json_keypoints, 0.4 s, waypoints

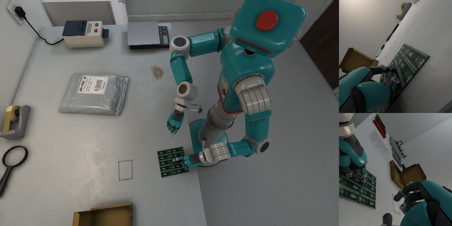R 332 186 86, 24 25 -94, 40 86 33, 12, tips 11 16 72, 11 46 73, 4 29 49, -6 27 44, -14 26 40. L 300 283 -11, 35 3 -94, -93 -8 -35, 0, tips 21 -52 62, 18 -76 79, 4 -26 42, -7 -25 39, -15 -25 36. Camera 399 421 687, -9 -47 -88, -99 11 4
{"right": {"points": [303.4, 156.9, 198.8, 325.4, 173.0, 80.8, 338.1, 200.0, 91.1], "thumb": [11.0, 15.8, 72.0], "index": [11.2, 46.0, 72.8], "middle": [3.9, 28.5, 49.1], "ring": [-6.2, 26.8, 44.0], "little": [-14.1, 26.1, 39.5]}, "left": {"points": [258.6, 279.6, 101.9, 291.0, 282.0, -14.0, 309.7, 283.7, -7.0], "thumb": [21.0, -52.2, 62.0], "index": [18.4, -76.1, 78.9], "middle": [3.7, -26.4, 42.0], "ring": [-6.5, -25.2, 38.5], "little": [-14.6, -24.7, 36.0]}}

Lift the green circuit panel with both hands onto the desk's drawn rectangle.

{"right": {"points": [303.5, 157.1, 198.8, 325.5, 173.2, 80.9, 338.2, 200.1, 91.1], "thumb": [10.6, 16.0, 71.7], "index": [10.9, 46.1, 73.1], "middle": [4.6, 28.6, 48.8], "ring": [-6.3, 26.9, 43.9], "little": [-13.9, 26.1, 39.8]}, "left": {"points": [260.1, 295.9, 138.5, 291.4, 293.8, 22.2, 310.2, 292.9, 29.0], "thumb": [21.4, -51.2, 62.4], "index": [19.1, -70.9, 80.0], "middle": [3.9, -26.4, 42.9], "ring": [-6.5, -25.3, 38.4], "little": [-14.2, -24.7, 36.4]}}
